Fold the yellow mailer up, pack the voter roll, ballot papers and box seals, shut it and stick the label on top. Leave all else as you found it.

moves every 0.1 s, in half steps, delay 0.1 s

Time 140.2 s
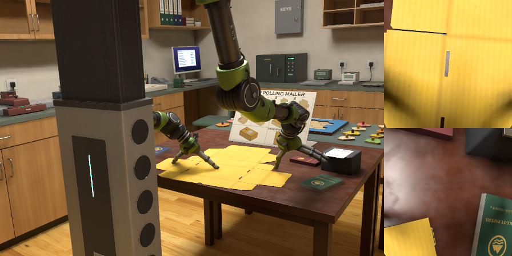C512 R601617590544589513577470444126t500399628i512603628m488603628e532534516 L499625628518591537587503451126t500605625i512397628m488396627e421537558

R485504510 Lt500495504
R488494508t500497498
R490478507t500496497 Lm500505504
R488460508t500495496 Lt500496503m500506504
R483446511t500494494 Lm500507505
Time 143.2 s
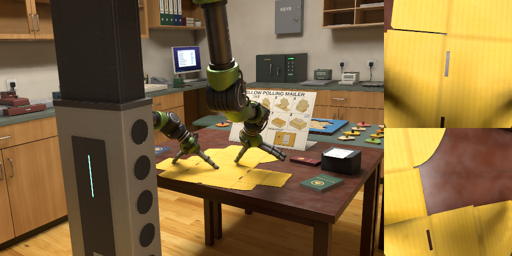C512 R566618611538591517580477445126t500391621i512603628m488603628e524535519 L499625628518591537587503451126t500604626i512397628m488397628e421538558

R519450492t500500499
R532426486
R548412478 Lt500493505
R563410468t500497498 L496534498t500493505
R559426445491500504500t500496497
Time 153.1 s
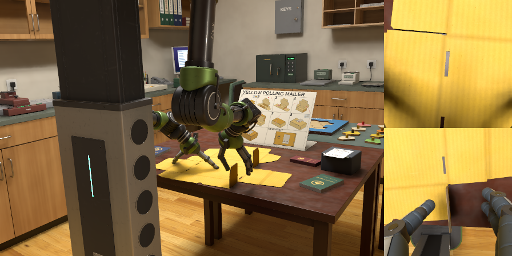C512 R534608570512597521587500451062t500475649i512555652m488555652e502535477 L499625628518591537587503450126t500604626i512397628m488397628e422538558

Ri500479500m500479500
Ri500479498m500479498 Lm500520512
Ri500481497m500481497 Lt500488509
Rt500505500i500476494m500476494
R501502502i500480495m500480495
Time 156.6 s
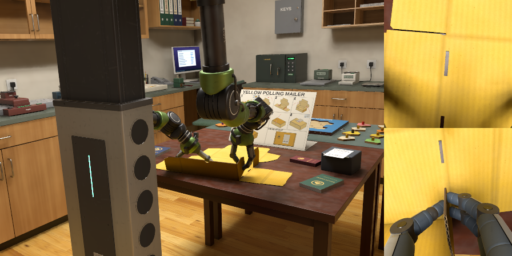C512 R545613589504600507587500451000t500492644i512505647m488506645e517537504 L499625628518591537588502452126t500602627i512397628m488398628e422538558

hold
hold
Lm500520513
hold
hold
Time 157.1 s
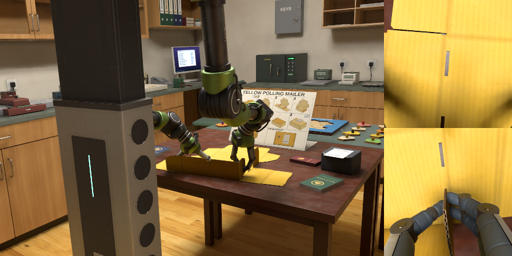C512 R546615590503600506587500451000t500492644i512505647m488506645e519537506 L499625629518591538588503452126t500603626i512397628m488398629e422538558

R501502502500500500500
hold
R501502502
hold
Rt500522487i500477486m500479490
R501502502500500500500
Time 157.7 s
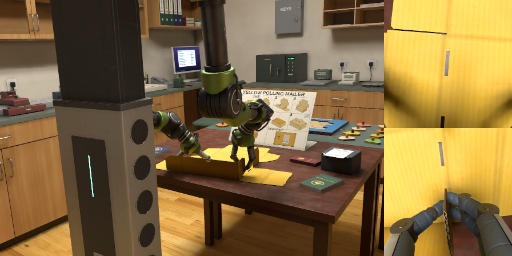C512 R546615590503600505588500452000t500492644i512505647m488506646e519537507 L499625629518591538588503452126t500603626i512397628m488398629e422538558

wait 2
Lt500488509
hold
Rt500514493i500486493m500487495
Rt500502499i500497499m500498499
Rt500499500i500501500m500501500 Lm500520513
Rt500498500i500503500m500502500
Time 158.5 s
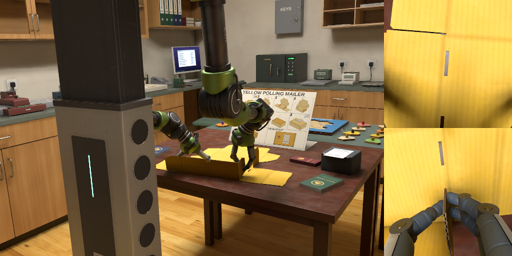C512 R546614590502600504588500452000t500491644i512505647m488506646e519537507 L499625628518591538588502452126t500603627i512397628m488398628e422538558

Rt500497500i500504500m500503500 Lt500489508
Rt500494500i500509500m500507500
Rt500488500i500514499m500513500
Rt500492501 Lt500490508
Rt500495501i500507500
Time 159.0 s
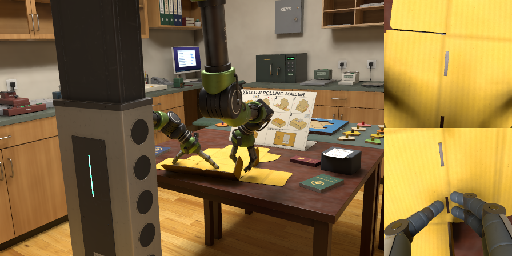C512 R546615590503600505588500452013t500484644i512514647m488513646e519537507 L499625628518591537588502452126t500602627i512397628m488397628e421538558

hold
Rt500499500
hold
R506496513503502498500
R521484539508502495500
R536472570512502492500
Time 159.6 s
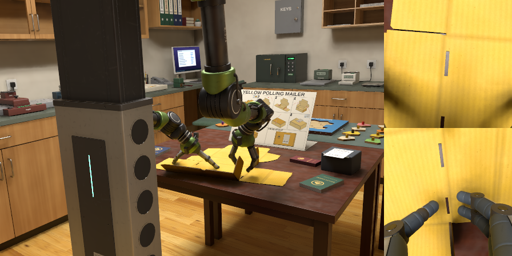C512 R546615591503600506587500451026t500478645i512521647m488521646e519537507 L499625629518591537588503452126t500603627i512397628m488397628e421538558

R551464593514500493500
R557468606514500493500
R564474613516500492500
R558484603513500491500 Lm500521514
R540492572
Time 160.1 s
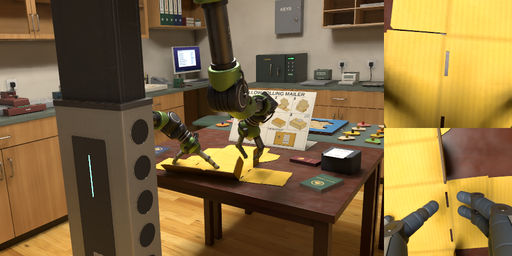C512 R557609609508598515587500451026t500478645i512521647m488521646e525535518 L499625629518591537588503452126t500603627i512397628m488397628e421538558

R520496537505500497500
hold
L493526493
hold
hold
hold
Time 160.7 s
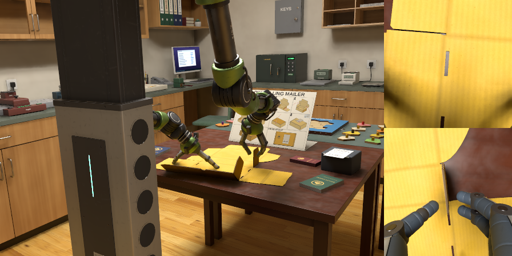C512 R560608616510598518587500451026t500478645i512521647m488521646e529532525 L499625629518591537588503452126t500603627i512397628m488397628e421538558

hold
R499500498
hold
R497500499 Lm500522514
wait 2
R503500508500498500500t500504501i500495500m500496501 Lt500489509
R505500516500496500500
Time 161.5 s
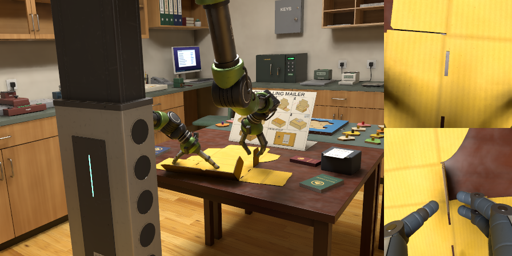C512 R560608616510598518587500451026t500478645i512521647m488521646e529532524 L499625629518591537588503452126t500603626i512397628m488398628e421538558

R506500517t500505500i500494500m500496500
R503500512500496500500t500506500i500494500m500494500
Rt500506500i500494500m500494500
Rt500506500i500494500m500495500 Lt500488510
R500500500t500506500i500494500m500494500
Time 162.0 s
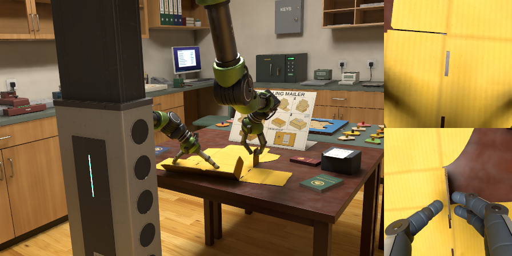C512 R561608618510598519588500453013t500484646i512514647m488516647e530531527 L499625629517591538588503452126t500604626i512397628m488398628e421538558

Rt500506500i500494500m500494500
Rt500506500i500494500m500494500 Lt500487510
Rt500501499i500499499m500494499
Rt500510495i500491496m500493497
Rt500520488i500484491m500486492
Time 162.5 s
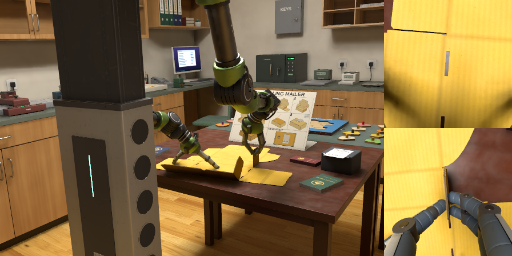C512 R561608618510598519588500453000t500491646i512508647m488508647e530531527 L499625629518591538588503452126t500603626i512397628m488398628e421538558

Rt500527483i500478488m500481489 Lm500521514
Rt500526484
R499498498t500525485
R497498495502500499500
R492496488503500498500
R488494482505500497500
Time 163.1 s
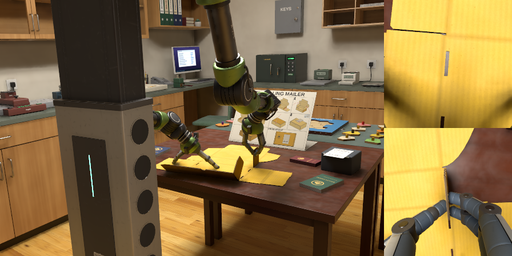C512 R561608618510598519588500453000t500493645i512507646m488507646e530531526 L499625629518591537588503452126t500603627i512397628m488397628e421538558

R484494475508500497500
R482496469509500496500
R480498465511500495500 Lm500522514
R478502462510500493500
R469506463508504490500
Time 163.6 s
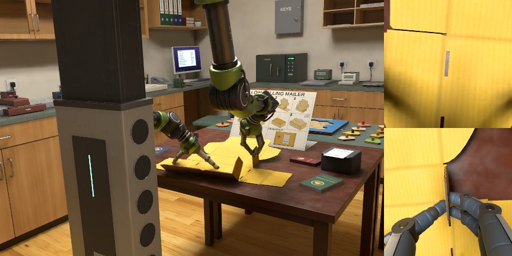C512 R559607614513596525588500453000t500493645i512507646m488507646e526534519 L499625628518591537587503451126t500603626i512397628m488397628e421538558

R462512463505508485500 Lt500487510m500522514
R456518466503514483500
R455526467503518486500
R452534474501526487500
R452540481501532490500i500480491m500481490
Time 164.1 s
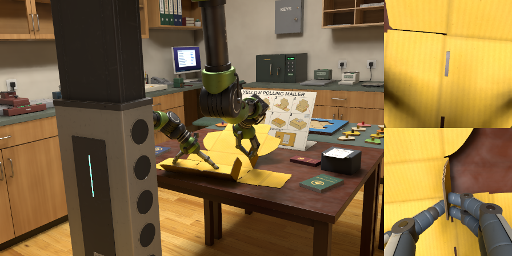C512 R554608609525592529584494447000t500493645i512506645m488507646e518537508 L499625628519591537586503449126t500603626i512397628m488398628e421538558

R455544489501538494500
R458546498502542496500
R464546504504544502500 Lt500486510
R471544510505542504500 Lm500521514
R474542512507536507500
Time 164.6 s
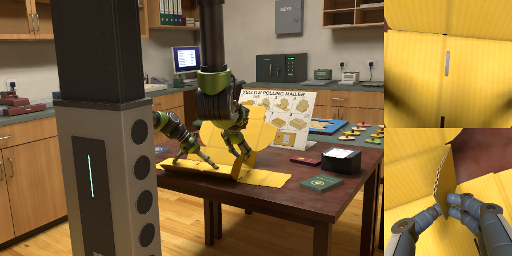C512 R547612608537589526570491429000t500492645i512506644m488506646e515537502 L499625628519591537586503449126t500603626i512397628m488398629e421538558

R479540511508530509500
R484546505505520508500
R488552500 Lt500488509
R492556495
R493560493
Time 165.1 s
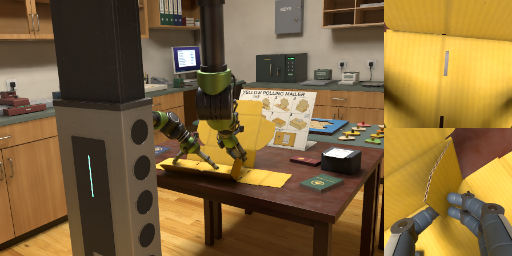C512 R544615611543587523552498415000t500490646i512508645m488506646e515537504 L499625627520591537586502449126t500602627i512397628m488397628e422538558

R497554495495498508500
Lt500488509m500522514
Lt500488509
Lm500522514
Lt500489509m500522514
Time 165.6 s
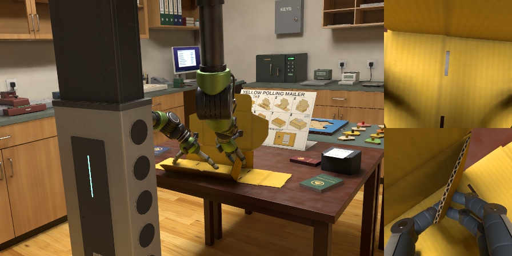C512 R543619610542588522550498413000t500492645i512513647m488503644e515537505 L499625628519591537586503449126t500603627i512397628m488398629e422538559

hold
L496524501
L497506499
L489484502t500487510m500521513
L459462522495496508500t500487510m500520513
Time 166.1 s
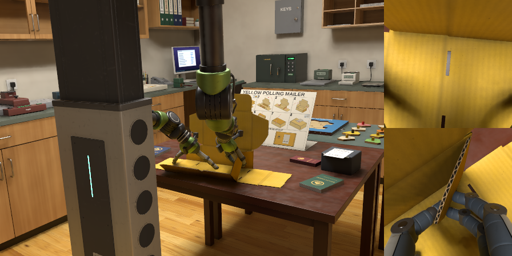C512 R543619610542588522550498413000t500492645i512513647m488503644e515537505 L498624628518591537586503450126t500603627i512397628m488401631e422538558

L422446549493496514500m500515510
L396442578489496519500t500498502m500506504
L380450595488494522500t500508494m500487492
L378462606486496523500t500510492m500482488
L379470615488496525500t500509493m500484489
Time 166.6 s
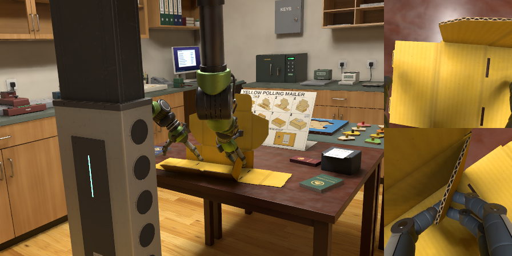C512 R543619610542588522550498413000t500492644i512513647m488503644e515537505 L482615639509594532587509451126t500596632i512397628m488410638e421538557

L392474628486496526500t500505496m500491493
L413478638486496526500
R502528499 L457482650488496522500
L502490646490496518500
L548506593
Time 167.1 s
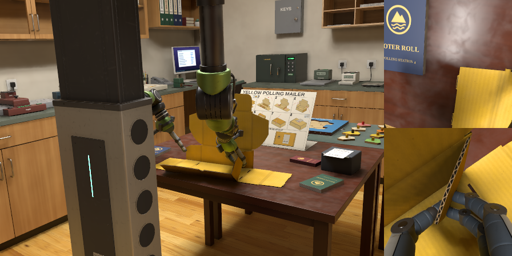C512 R543619610542588522550498413000t500492644i512513647m488503644e515537505 L464610664494597524586517452126t500603627i512397628m488398629e427536576

L574520526
L559520473
L526512452
L490502437505500497500
L469500423510500493500
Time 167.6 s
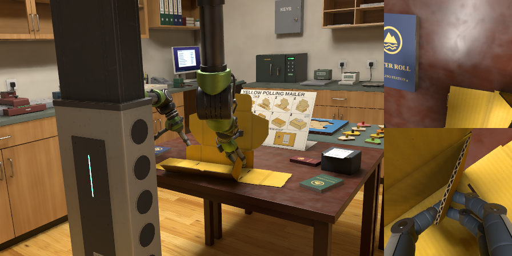C512 R543619610542588522550498413000t500492644i512513647m488503644e515537505 L473612667490597522586520453126t500603627i512397628m488398629e433532587

L471498416513496491500
L482498418513492491500
L496496424513488494500
L503498428511486495500t500500499
L515500431511482495500
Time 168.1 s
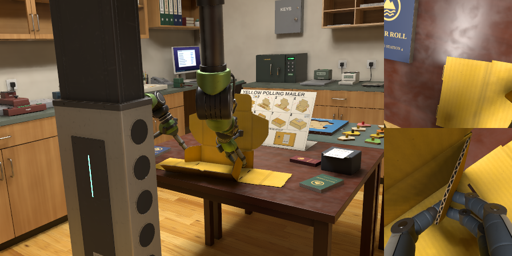C512 R543619610542588522550498413000t500492644i512513647m488503644e515537505 L469612651493595530589519458126t500603627i512397628m488398629e425537567

L524502434511480495500
L531502437511480495500t500502498
L539502439511478495500
L557504441511474495500t500505496
L577504445514468496500t500505496
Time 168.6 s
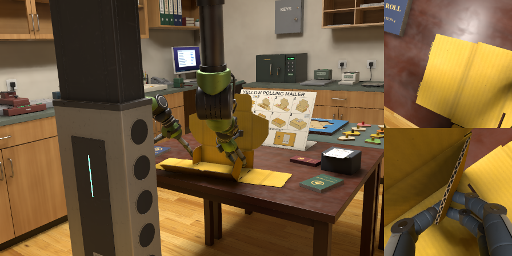C512 R543619610542588522550498413000t500492644i512513647m488503644e515537505 L473611638491593537594519473126t500600629i512397628m488398629e418537553

L589506461516466495500t500504496
L588506478516468495500t500503497
L575506499511474495500
L557506511508482497500
L538504514
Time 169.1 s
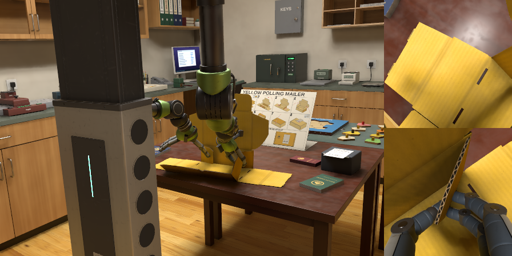C512 R543619610542588522550498413000t500492644i512513647m488503644e515537505 L488612632485589543598519495126t500603627i512397628m488398629e417537554

hold
hold
hold
hold
L482500498496506501500
L457498492493514500500t500504496
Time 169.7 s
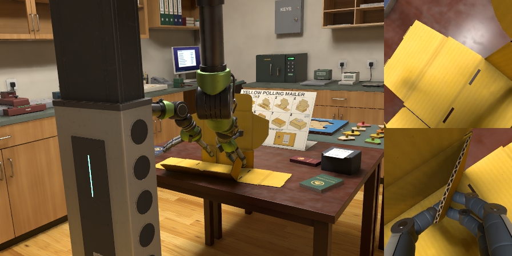C512 R543619611542588523550498413000t500492644i512514647m488503644e515537505 L491612633485589544598518498126t500602627i512397628m488398629e419538556

L426496500488524503500
L410496516483532504500
L410496542483536504500
L419498562483538504500t500501499
L438500574484534505500
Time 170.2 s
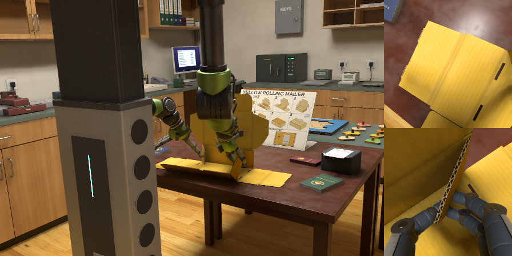C512 R543619611542588523550498413000t500492644i512514647m488503644e515537505 L478612634490592538596519481126t500603627i512397628m488398629e416537551

L452500565487528506500
L448490505500514507500
L435478437514502507500t500501500
L421470379527492509500
L415464355533488507500
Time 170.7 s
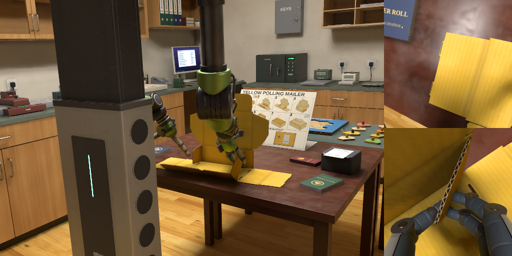C512 R543619611542588522550498413000t500492644i512514647m488503644e515537505 L466610641493593536591521465126t500603626i512397628m488398629e418537551

L412462347535486506500t500499500
L414462351533486507500
L425470374528488506500
L440476401524492504500
L451484422519494504500
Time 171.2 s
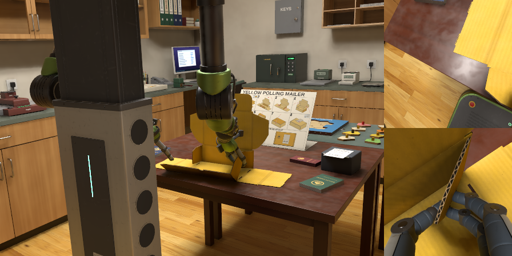C512 R543619611542588523550499413000t500492644i512513647m488503644e515537505 L450604614485584552592531477126t500602627i512397628m488398629e394525520

L457488430517494503500
L465514458518492502500
L477556498524490504500
L489576524524492504500
L500560526
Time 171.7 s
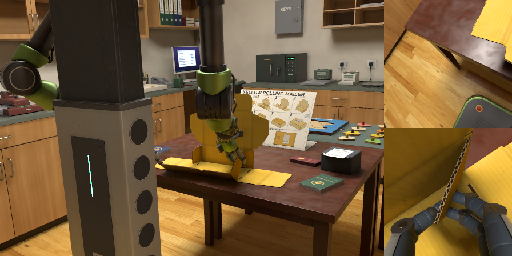C512 R543619611542588523550498413000t500492644i512514647m488503644e515537505 L439603600479574564593536488126t500601628i512397628m488398629e371516525

hold
hold
hold
hold
hold
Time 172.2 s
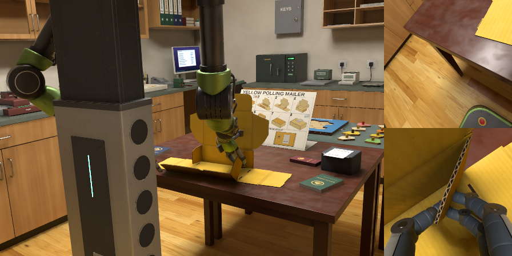C512 R543619611542588523550498413000t500492644i512514647m488503644e515537505 L439610603477569569592538493126t500601628i512397628m488398629e373519530

hold
L503502505
L504502507
L505504508
L504504507500498500500
hold
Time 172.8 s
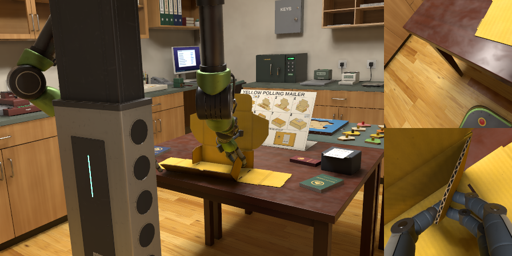C512 R543619611542588523550498413000t500492644i512514647m488503644e515537505 L439611603477569568592537493126t500601628i512397628m488398629e374520529

hold
hold
hold
L510512520500502500500
L518520538
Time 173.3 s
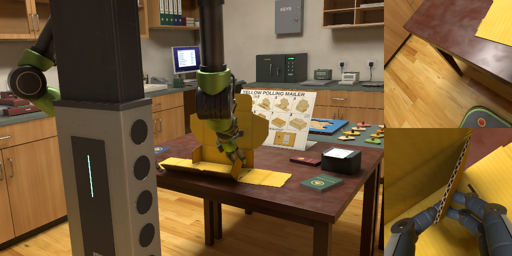C512 R543619611542588523550498413000t500492644i512514647m488503644e515537505 L439611604477569568593537493126t500601628i512397628m488398629e374520529

L519506552498504501500
L523482557494506502500
L534456566487510502500
L554440575477516501500
L578440576465522501500
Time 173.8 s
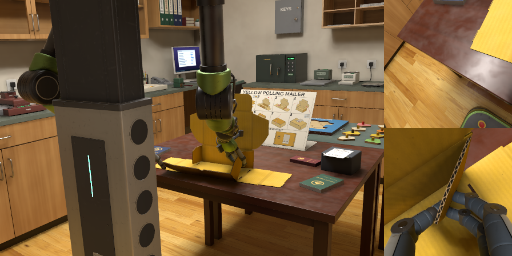C512 R543619611542588523550498413000t500492644i512513647m488503644e515537505 L443609613478572566592538489126t500601628i512397628m488398629e387523521

L596450566454526503500t500503498
L605468544446528504500t500504497
L606486517441526508500
L597508484439520509500
L586526460443512511500
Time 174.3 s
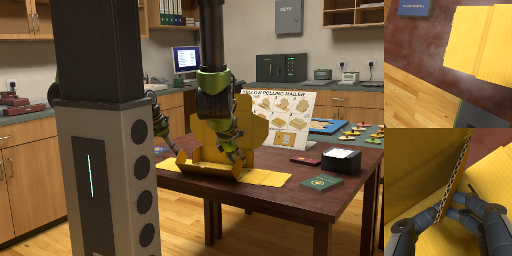C512 R543619611542588522550498413000t500492644i512514647m488503644e515537505 L459602622485587547587534465126t500603627i512397628m488398629e404533533

L569542448452506510500
L552552447460502512500
L534552456471500510500
L521548467478500510500t500500499
L512536478486500507500
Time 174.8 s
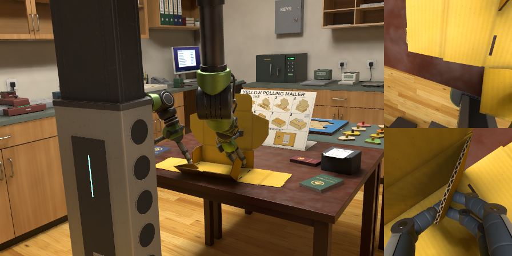C512 R543619611542588522550498413000t500492644i512514647m488503644e515537505 L472610612480596517583526451126t500604626i512397628m488398629e412537548

L507524488491500504500
hold
hold
hold
Lt500504496
